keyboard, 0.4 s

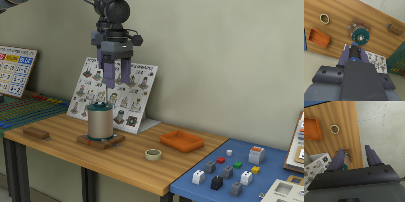R -100 225 1030, 0 100 1, -56 1 -83, 62. L -161 212 1231, -1 100 -1, -91 0 42, 30. Base. Camera 514, 0 27 96, 100 -1 0

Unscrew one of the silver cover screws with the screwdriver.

L> e52 x29
